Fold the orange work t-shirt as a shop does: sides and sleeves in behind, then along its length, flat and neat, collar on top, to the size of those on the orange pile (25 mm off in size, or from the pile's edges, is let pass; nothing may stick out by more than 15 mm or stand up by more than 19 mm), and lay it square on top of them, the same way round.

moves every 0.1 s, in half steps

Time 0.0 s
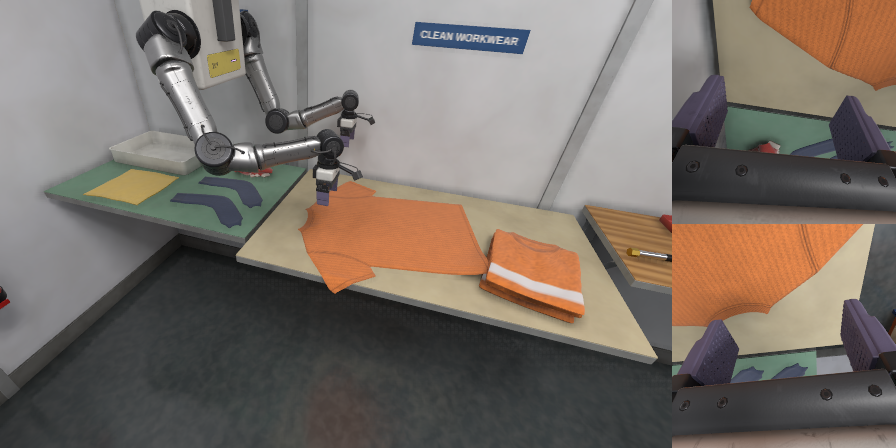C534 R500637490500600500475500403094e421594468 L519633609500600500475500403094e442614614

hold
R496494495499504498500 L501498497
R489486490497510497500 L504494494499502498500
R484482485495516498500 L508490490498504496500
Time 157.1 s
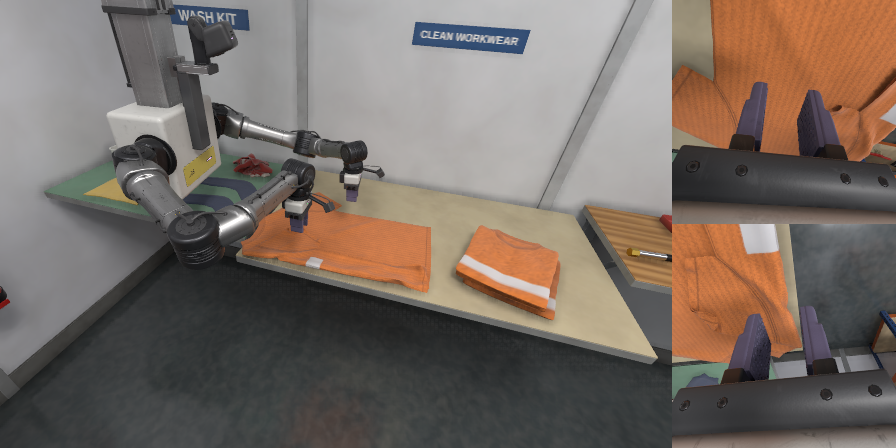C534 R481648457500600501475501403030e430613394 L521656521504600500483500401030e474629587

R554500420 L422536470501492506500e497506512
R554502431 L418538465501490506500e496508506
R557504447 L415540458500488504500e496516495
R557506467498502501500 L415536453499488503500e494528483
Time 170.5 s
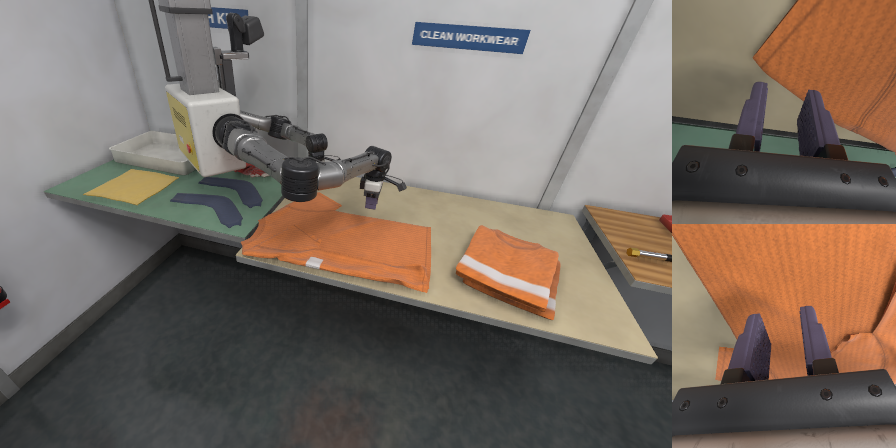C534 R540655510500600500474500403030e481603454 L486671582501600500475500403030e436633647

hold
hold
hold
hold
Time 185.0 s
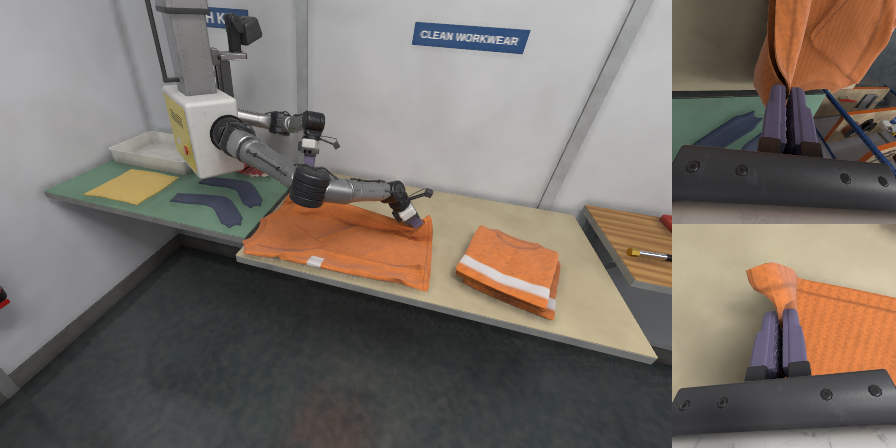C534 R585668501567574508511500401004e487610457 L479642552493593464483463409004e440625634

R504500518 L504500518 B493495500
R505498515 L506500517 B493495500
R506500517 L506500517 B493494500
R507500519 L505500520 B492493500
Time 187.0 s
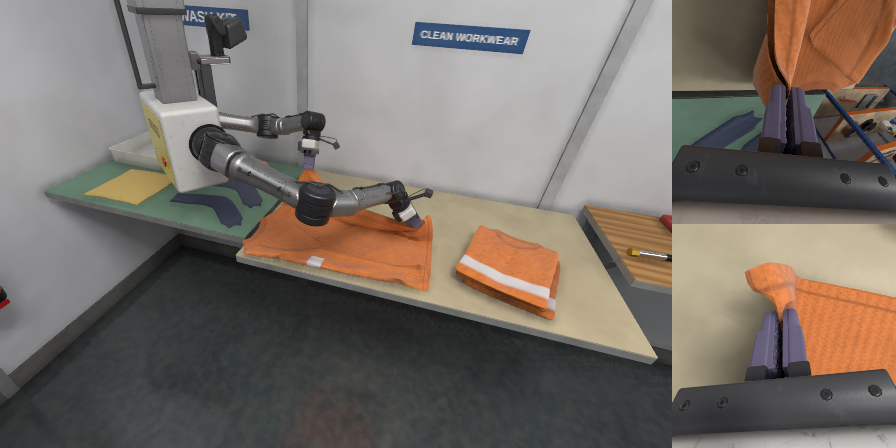C534 R585668501567574508511500401004e492618446 L479642552493593464483463409004e427625623

R509502533 L509500533 B486490500
R508500532 L509500533 B486489500
R512498532 L511500533 B486489500
R512498532 L511500533 B486490500
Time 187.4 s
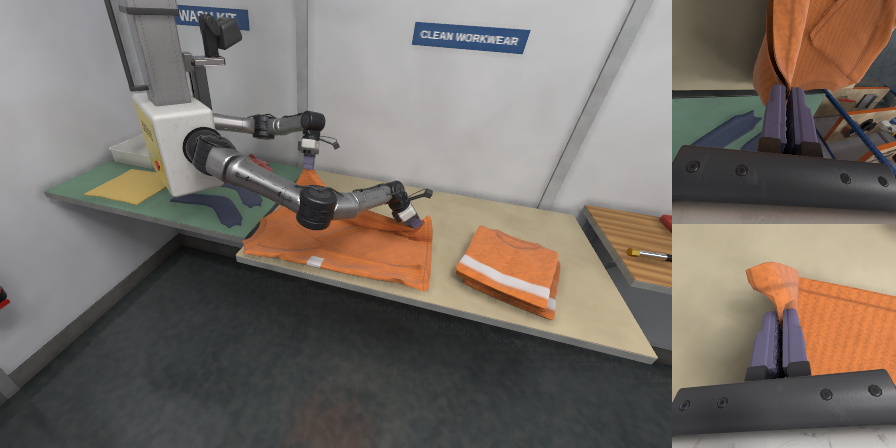C534 R585668501567574508511500401004e493620445 L479642552493593463483463409004e423625619

R509500533 L509500533 B486490500
R507500534 L509500533 B487490500
R509500533 L511500533 B486490500
R512498532 L511500533 B486490500
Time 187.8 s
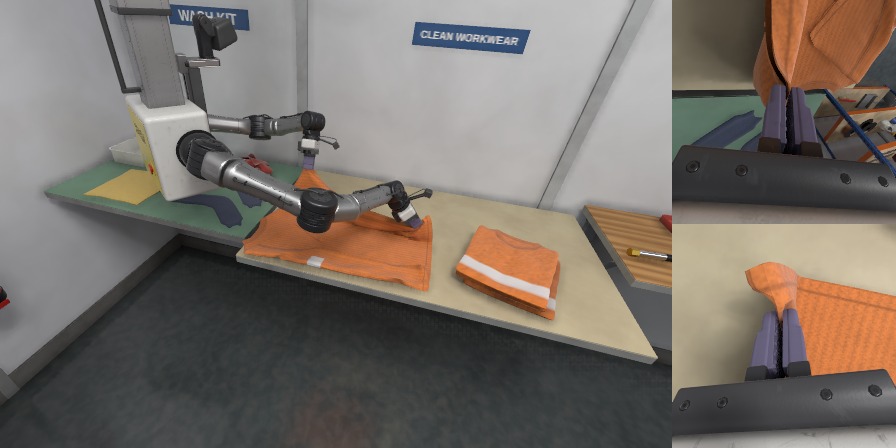C534 R585668501567574508511500401004e493621444 L479642552493593464483463409004e419624615

R508500532 L508500532 B486489500
R509500533 L510500531 B486489500
R512498532 L511500533e492490517 B487490500
R510500531 L509500533 B487490500
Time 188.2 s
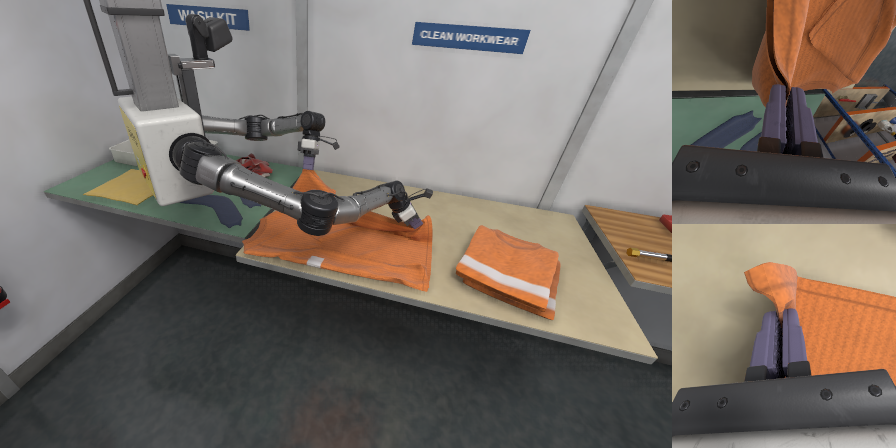C534 R585668501567574508511500401004e494623443 L479642552493593463483463409004e416623610

R508500532 L509498533 B487490500
R508500532 L509498529 B487490500
R509500529 L509500529 B487491500
R511500528e510496531 L510500531 B487491500
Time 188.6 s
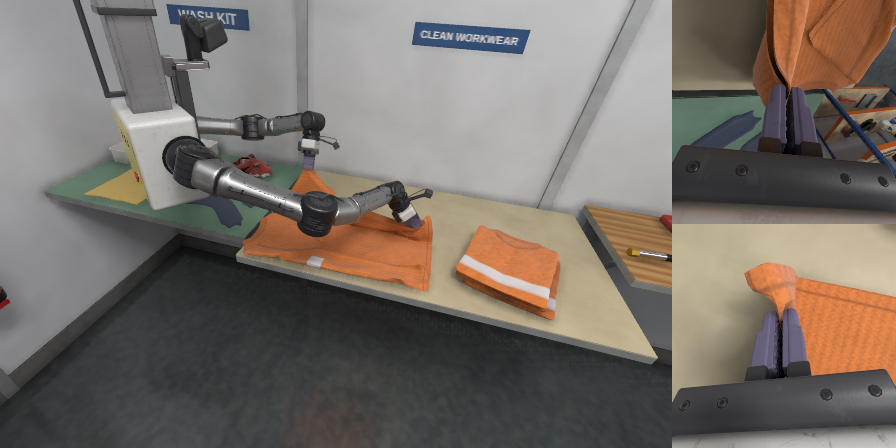C534 R585668500567574508511500401004e494624443 L479642552493593463483463409004e413622606

R508500532 L507500530 B488490500
R509498529 L508500527 B488491500
R510498526 L510500526 B488492500
R506502528 L506502528 B489491500
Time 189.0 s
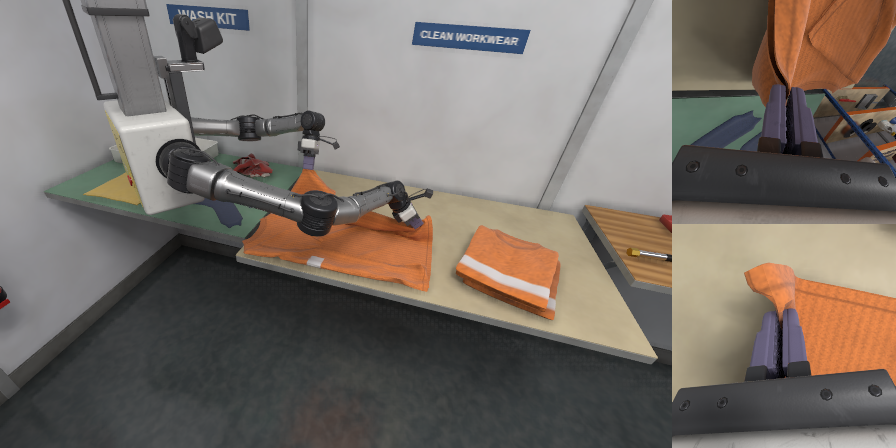C534 R585668500567574508511500401004e493623443 L479641552493593463483463409004e410621601

R505502526 L508500527 B489491500
R509498524 L511498524 B489492500
R508498523 L506500523 B489493500
R506500523 L505500524 B490493500
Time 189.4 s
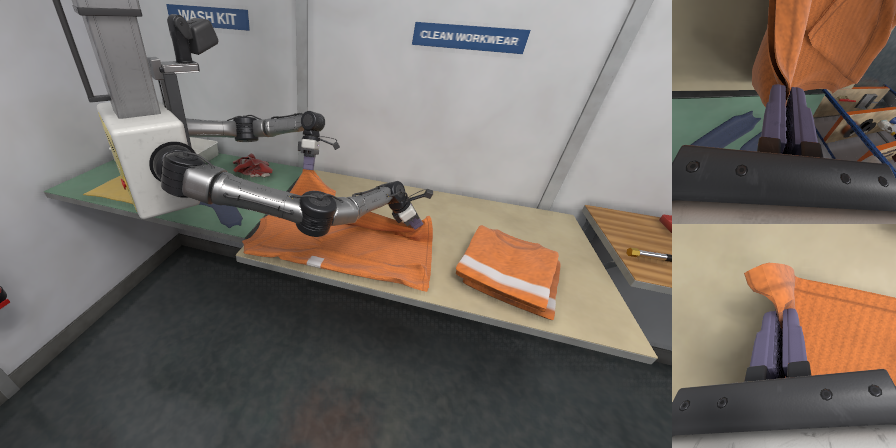C534 R585668500567574508511500401004e492624444 L479642551493593463483463409004e408620596

R505502524 L505500524 B491493500
R508500523 L509500520 B491493500
R507498519 L507500521 B492493500
R504500518 L507500519 B492494500
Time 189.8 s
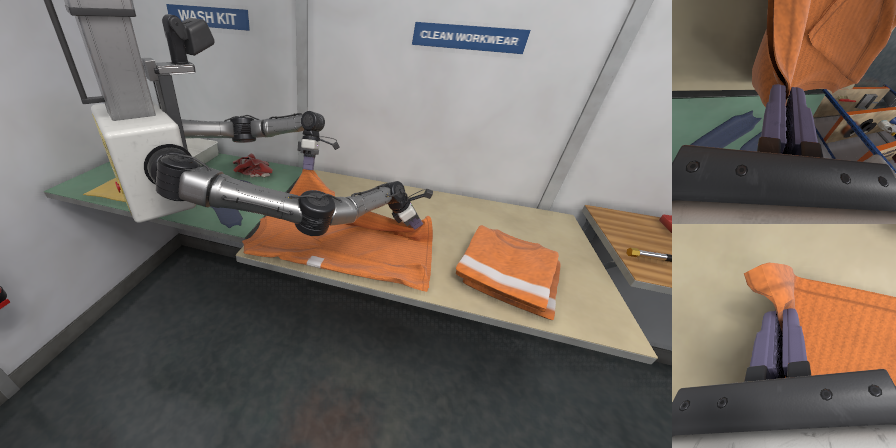C534 R585668500567574508511500401004e492624444 L479642551493593463483463409004e407619592

R506500517 L506498517 B492495500
R504500518 L503500516 B493495500
R505500515 L503500516 B494495500
R506498513 L506500513 B494496500
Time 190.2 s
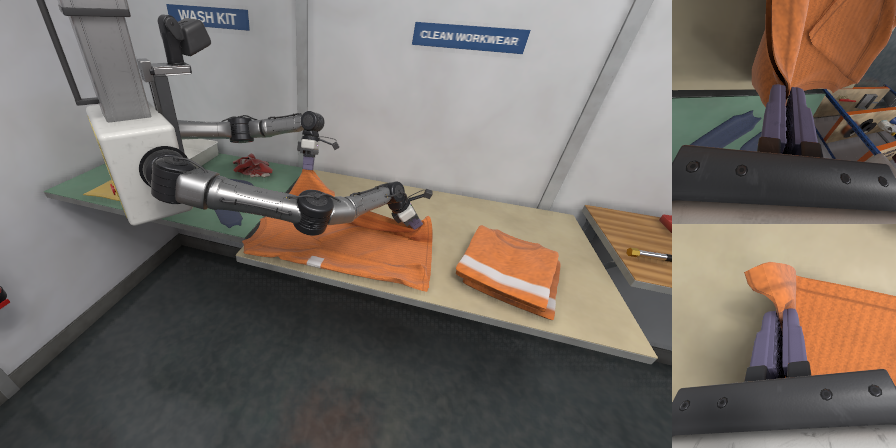C534 R584668500567574508511500401004e491624445 L479642551493593464483463409004e406619589

R504498514 L506500513 B494496500
R501500513 L501500513 B495496500
R504500509 L502500510 B496497500
R504500509 L503500507 B496497500
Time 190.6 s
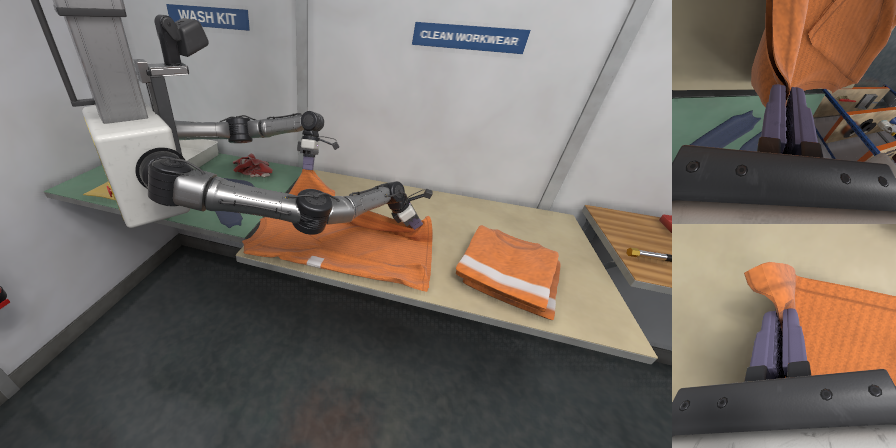C534 R584668500567574508511500401004e490624446 L479642551493593463483463409004e405618586

R503500507 L502500508 B497497500
R503500505 L501500506 B498498500
R502500504 B498499500
R501500506 L502498504
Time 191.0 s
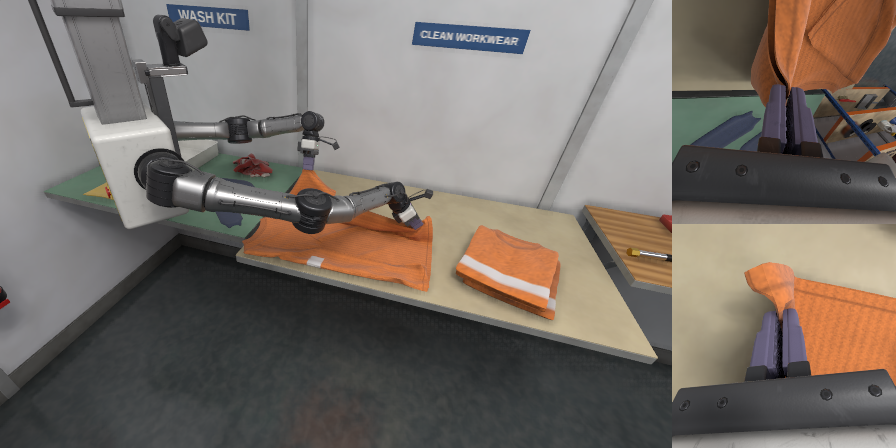C534 R585668500567574508511500401004e489624447 L479642551493593464483463409004e404618585

hold
hold
hold
L500500500
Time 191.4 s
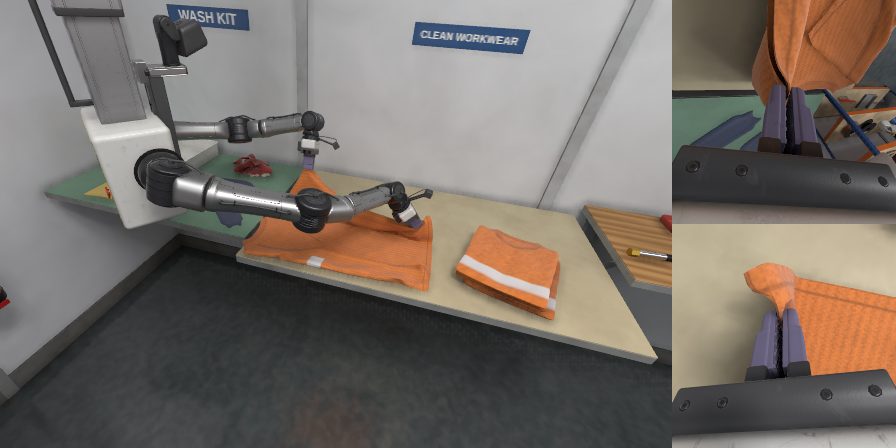C534 R585668500567574508511500401004e489624447 L479642551493593464483463409004e405618585

hold
hold
hold
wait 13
R499500498 L498498490
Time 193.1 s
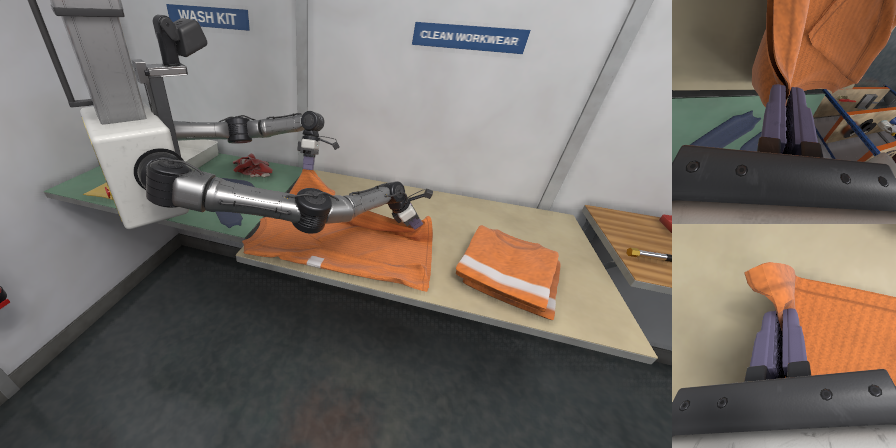C534 R585668500567574508511500401004e489624447 L479642551493593464483463409004e405618585

L494494478502502499500
R500500496500502500500 L494492472504504498500
R501500493 L493492470
R499500494501502502500 L492492468503502501500
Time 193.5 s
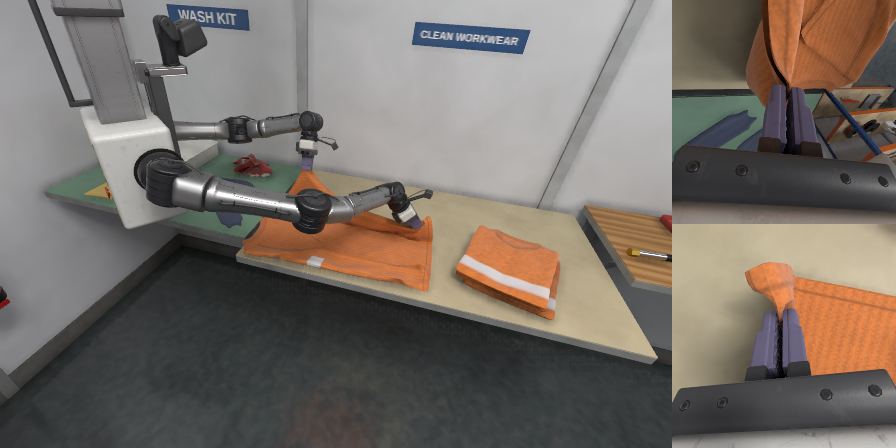C534 R585668499567574507511500401004e489624447 L478640546493594465482465408004e405618584

R500500496499502503500 L491492467504504500500
R500500496 L490492465504504498500
R499500494501502502500 L490490463504504498500
R498500492501504502500 L490492458504504498500
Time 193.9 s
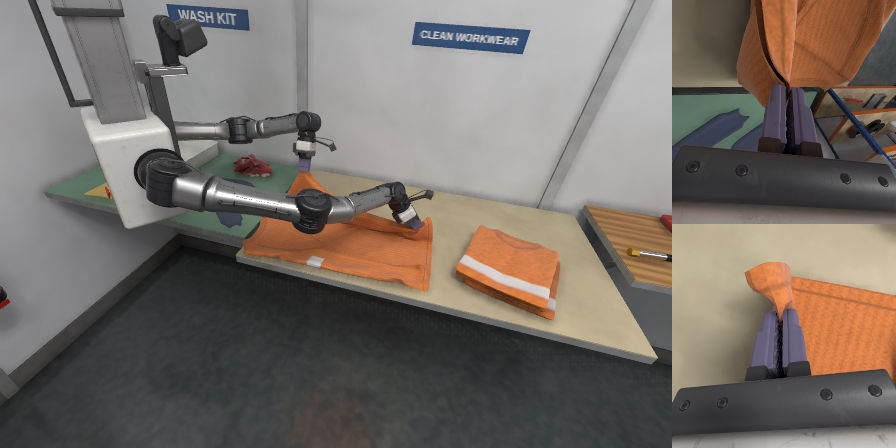C534 R584668498566575506509500400004e489624446 L476638538493595469479468408004e406617582

R498500492 L490494454504504498500
R498502492501504502500 L487500453504504500500
R499504489499504503500 L487506453504504500500
R497506488499504503500 L486510451504504498500
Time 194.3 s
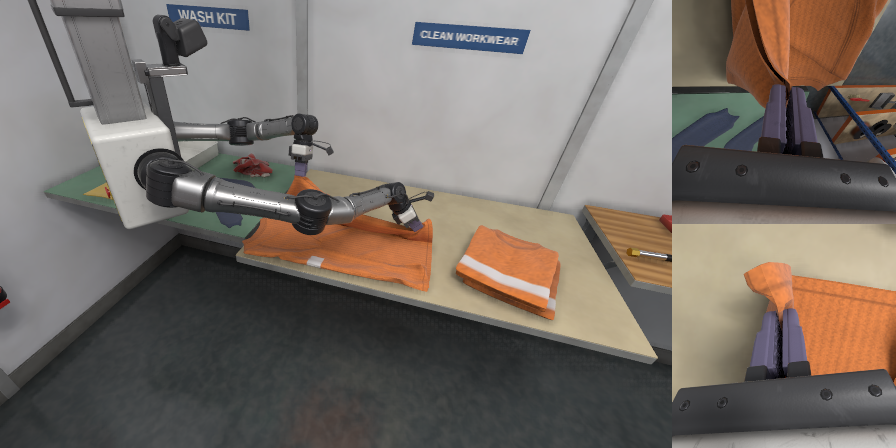C534 R584669496565576504506500400004e489624445 L473638528493596472476471407004e408618579

R497506488501504502500 L486510449505504497500
R497506488501504502500 L487510447506504499500e510492482
R497506488499504503500 L487512447506504499500e512478483
R498506490500506504500 L486516451505504497500e510486484
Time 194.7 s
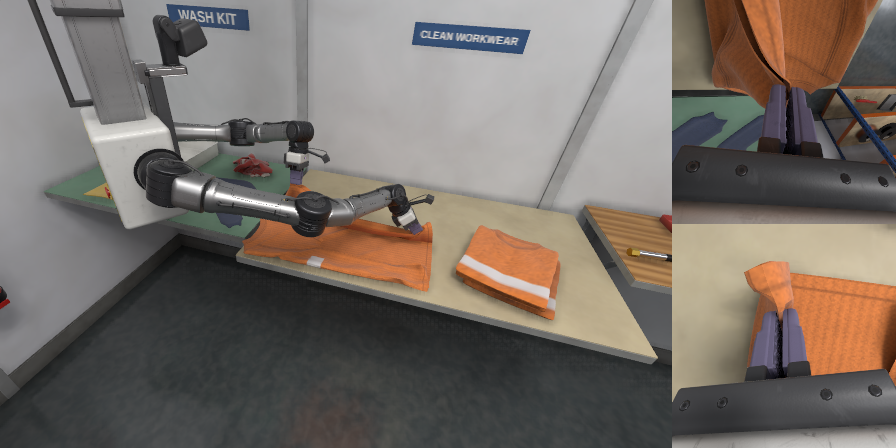C534 R583670493563577502503500400004e489624443 L470641516493597477473476407004e410617575

R498508490500506504500 L487522453507506497500e509498481
R497510488500506504500 L487530453508506498500
R496510486500508504500 L486530451508504498500
R497508488501508506500 L488530450509504496500
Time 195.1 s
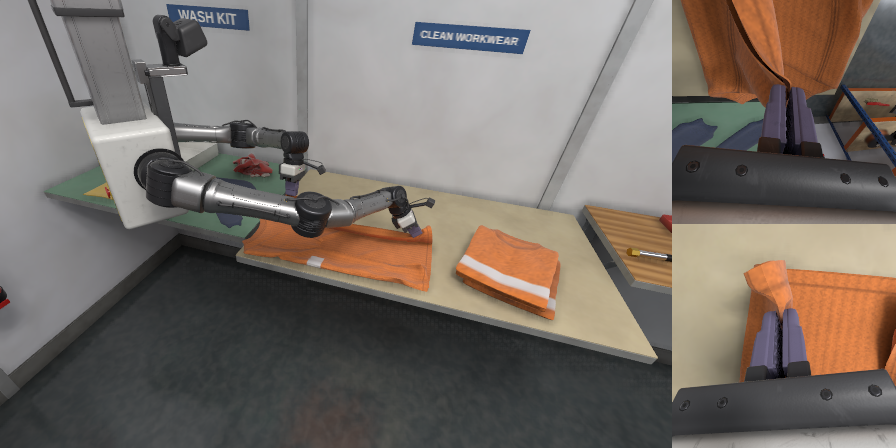C534 R583672491561580499498500400004e489625444 L467647506494598483469482407004e413617570

R498508490501506506500 L490530454509506496500
R498510490500506504500 L488534459507506497500
R497512488500506504500 L490538463507504497500
R498512490502508504500 L490542465507504497500
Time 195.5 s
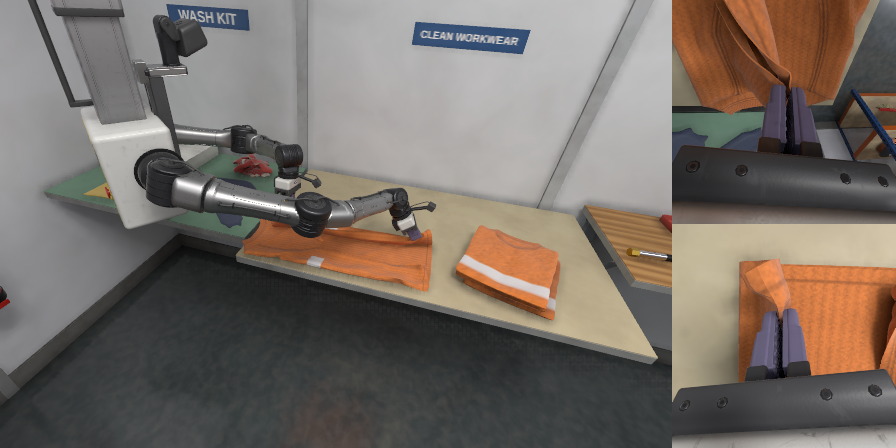C534 R582674489557582496494500400004e489625444 L465654497496599489465489407004e414620563

R498512490502508504500 L491542467507506497500
R498512490500506504500 L492540468507506497500
R498512490501506506500 L491540471508504498500
R497512493500508504500 L493540475505504497500
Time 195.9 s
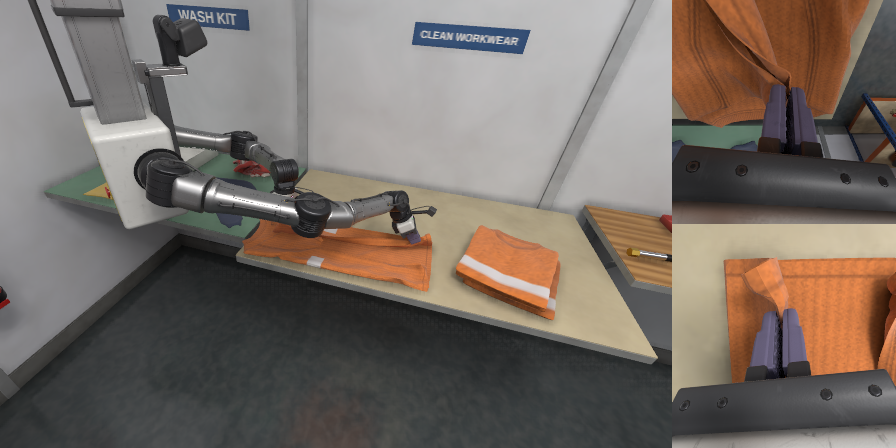C534 R582677487554584494489500401004e489626445 L463664490498600495462495408004e416623557

R497512493502508504500 L494540478505504497500
R499512494502508504500 L494540483505504497500
R499510494500508504500 L497538484504504498500
R498510496 L498536486504504498500
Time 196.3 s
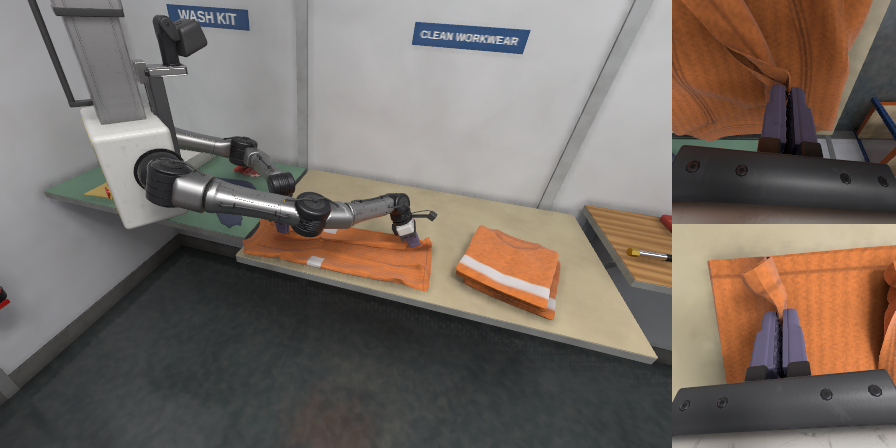C534 R581679485551586491483500402004e489627447 L462672485499600499459499409004e416627553

R498508496501504502500 L497536488
R499508494501506502500 L495534489500502500500
R500508496 L496530491500504500500
R499506498500504500500 L498528492
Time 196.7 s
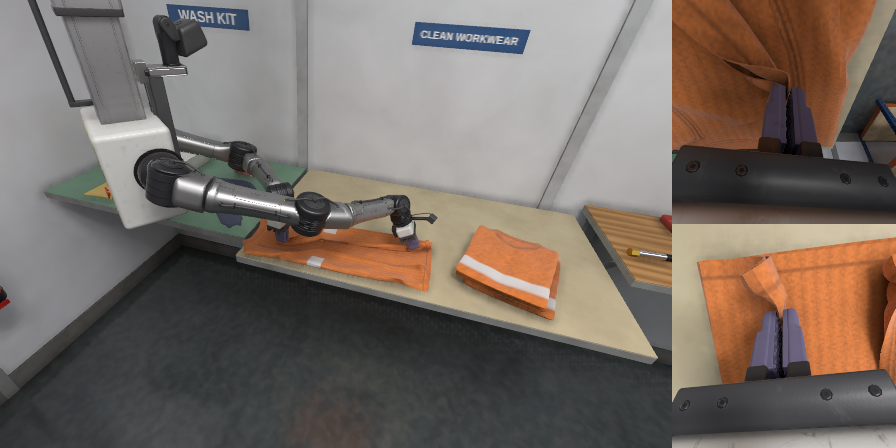C534 R581681484549586490480500402004e488628448 L461680483500600500456500410004e415631550

R499506498 L499524494500502500500
R499504498501502502500 L498514496500502500500
hold
L500500500
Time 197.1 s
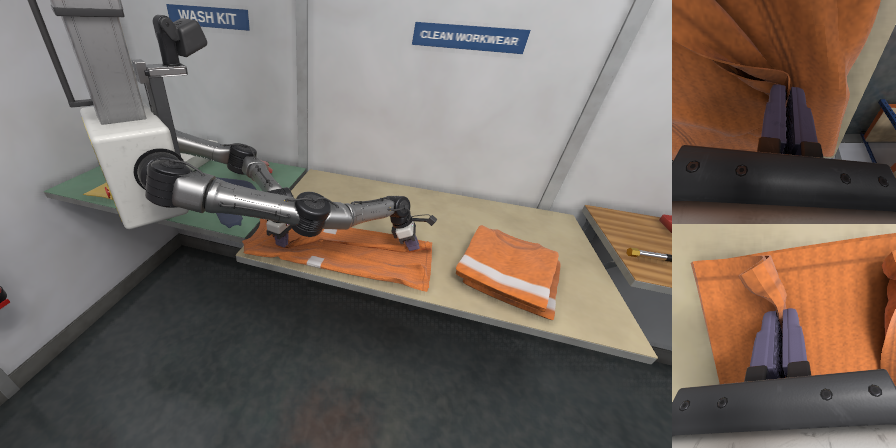C534 R581682484549587489478500402004e488628449 L461683482500600500455500411004e415633549

hold
hold
hold
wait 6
R500500500506496499500
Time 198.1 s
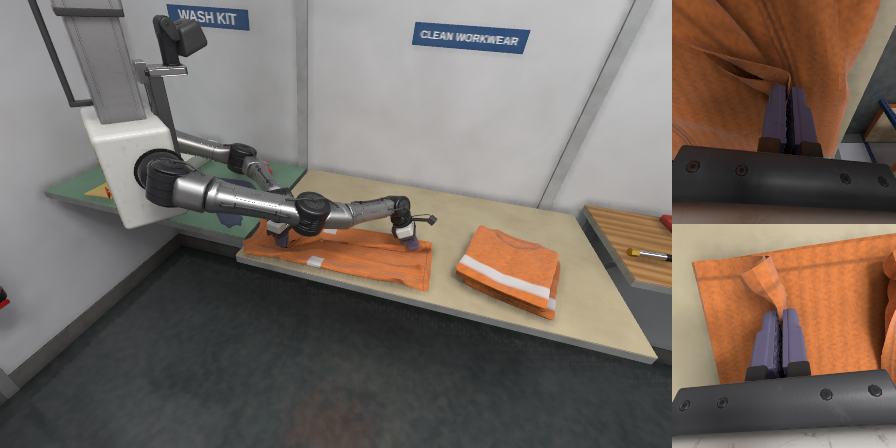C534 R581682484549587489478500402004e488628449 L461683482500600500455500410004e415633549

R500502500515494500500
R501504497522492501500
R501504497526490499500 L499502498
R500502500529488500500 L500502500
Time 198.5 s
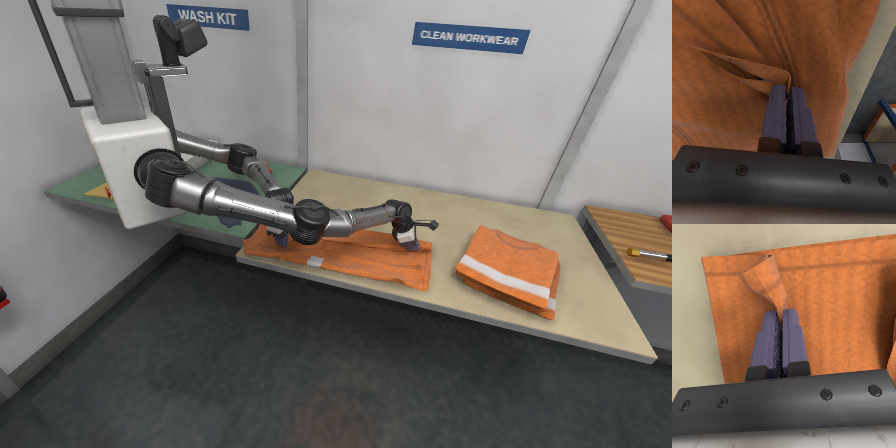C534 R581683484549587508485517403004e488630441 L461683482500600500455500410004e415633549

R500502500530486499500 L500502500
R500502500532486498500
R499504498533486500500 L500502500
R499502498530488499500 L500502500
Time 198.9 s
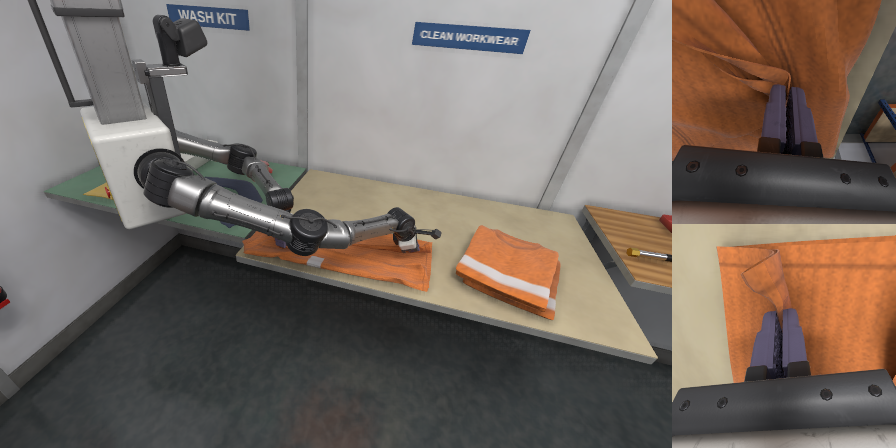C534 R581683484547582533495540408004e487633433 L461684482500600500455500410004e415633549

R501500497528490498500
R500500500524490500500
R500502500518492501500 L500502500
R500500500511496499500
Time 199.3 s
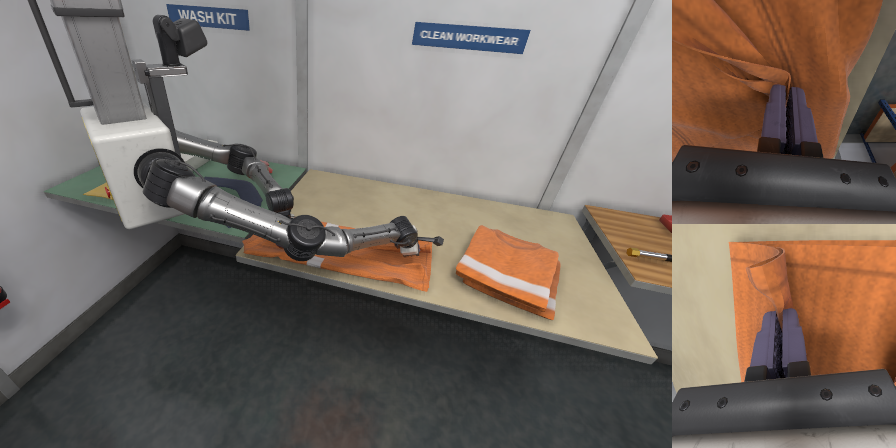C534 R581683483544575548501554416004e486636430 L461684482500600500455500410004e415633549

hold
hold
hold
R498500501500500500526 L500498500500500500527
R498502501 L499500498
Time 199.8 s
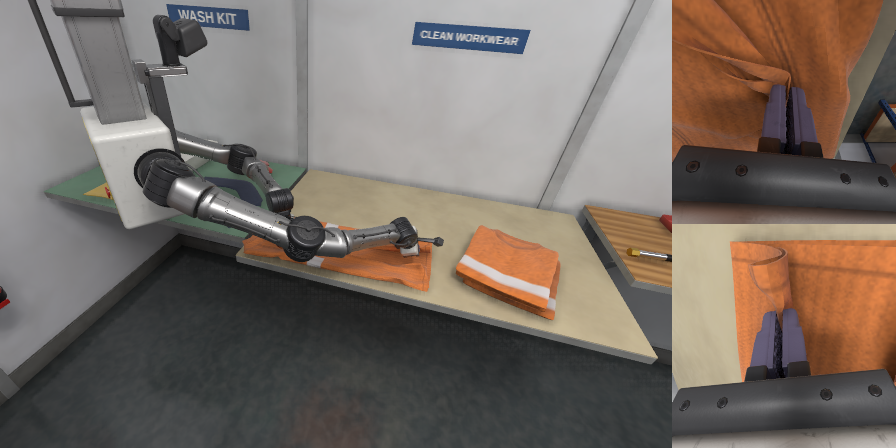C534 R581683483544575549501554416004e485636430 L461684482500600500455500410004e415633549

R498502496 L497500495
R497498495 L498502492
R497492488 L498500492
R496488482 L497496495
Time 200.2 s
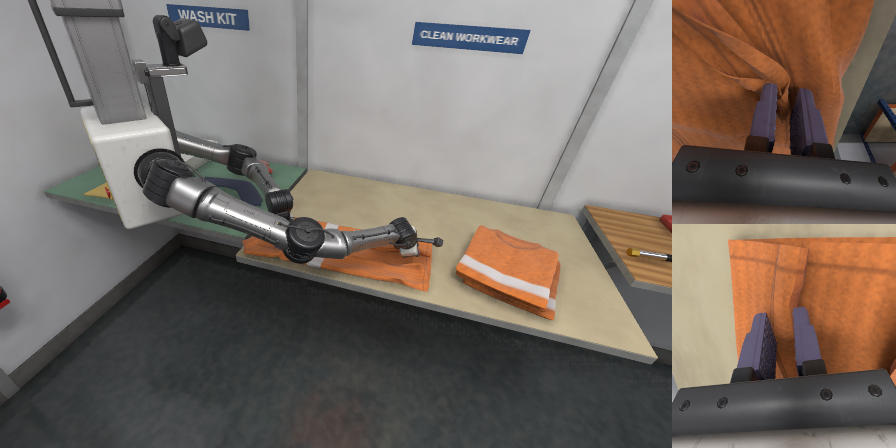C534 R580683482544575549501554416024e485636428 L461684480500600500455500410021e415633548

R491482476e500488462 L498486496
R488476475499500503500 L500476496
R487472475494502505500 L500472500
R486470480489504509500 L502470504
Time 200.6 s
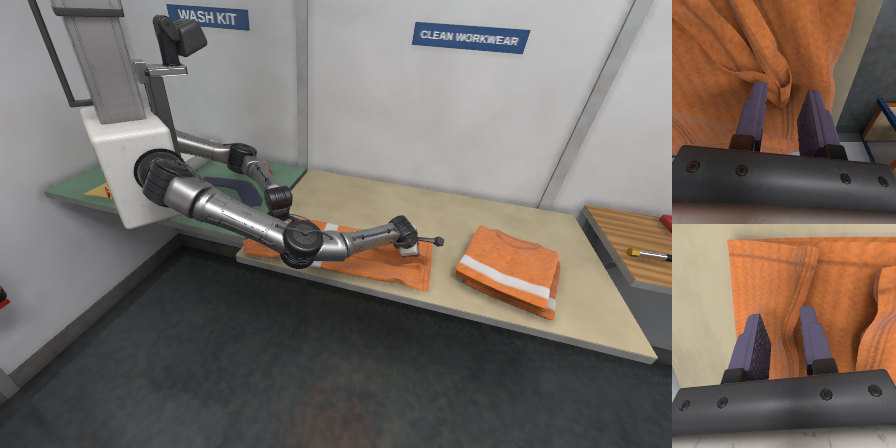C534 R578678477543577547499553415030e484633420 L461680480500600500455500411031e416631548

R483466482485506511500 L502464510
R479460479482506513500 L504460514
R475464474479504516500 L508466523500502500500
R471472476475502518500 L511474533500506500500
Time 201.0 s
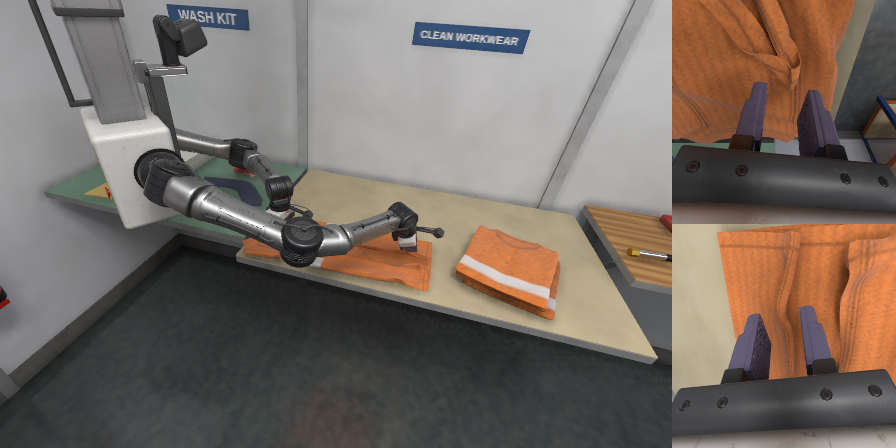C534 R573670472537586534491540409030e485627415 L462672483500600500455500411031e416627551

R467480480474498521500 L514482544500508500500
R466484483474494521500 L515488552500508500500
R467486482474494521500 L517490552500510500500
R468484484476494520500 L516490550500510500500
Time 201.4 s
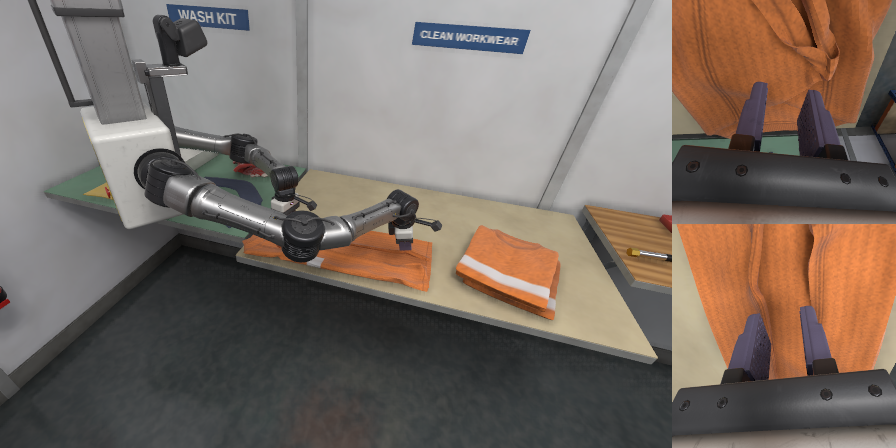C534 R566666467523596517489520403030e486623416 L465668493500600500449500414031e415625558

R469486486477494517500 L515492546500508500500
R472488487479494516500 L513492542500506500500
R477490488483496515500 L512494536500506500500
R482492490485498511500 L511496528500506500500
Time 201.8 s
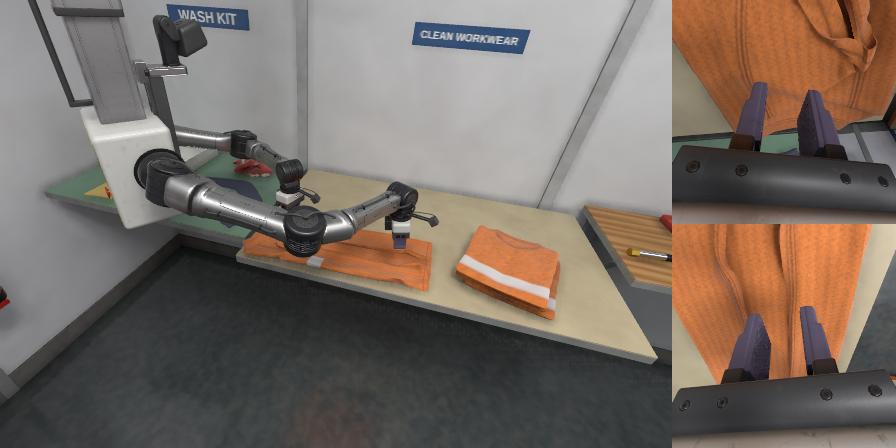C534 R560663464511599503492504400030e487620417 L468667503500600500444500417031e414624564

R490496493492498506500 L506498517
hold
hold
R498500501
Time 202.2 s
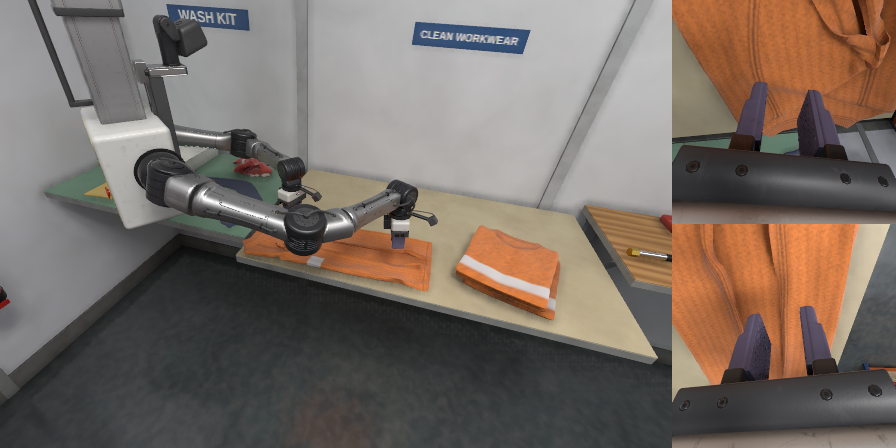C534 R559663463509600499492500400030e487620417 L468666505500600500443500418031e413624565

hold
R500500500500500500540
R504500498497496497540 L501498502500498500500
R507500497491490495540 L500498504500496500500
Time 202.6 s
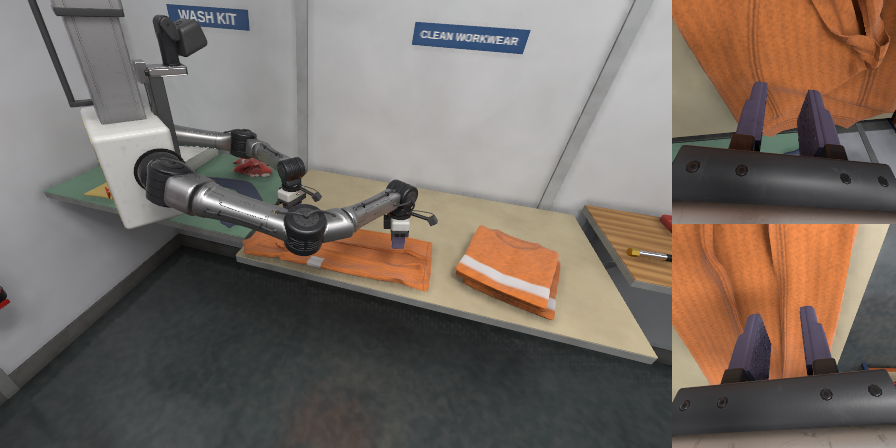C534 R559663463510600498493499400031e487620417 L468666505500600500444500417031e413624565

R510500498490486493540 L501498506500494500500
R510500498490486492540 L499500507500492500500
R509500496489484490540 L499500507500492500500
R511500495487482491536e503490501 L499498507500494500500
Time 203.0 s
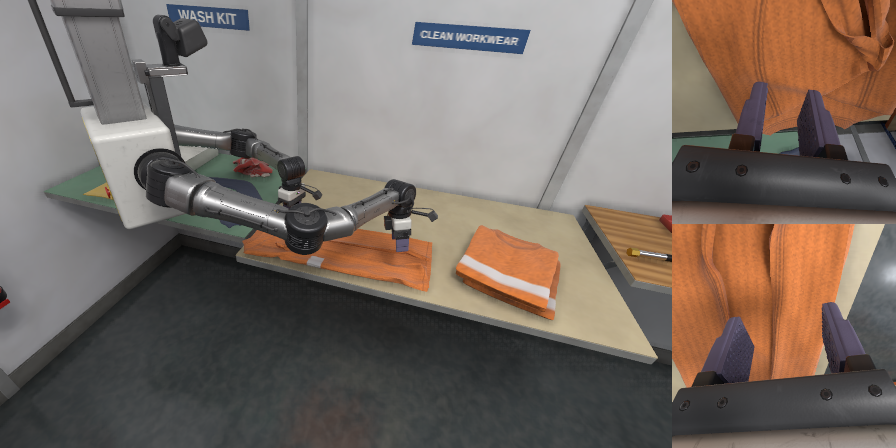C534 R561663462516598492504491401068e488619418 L468666506500600500448500415031e413624566

R513500494487482491500 L500498509500492500500
R515498495486482489500 L501498511500490500500
R514500496483480488500 L499498512500490500500
R514500496483478488500 L498498510500490500500
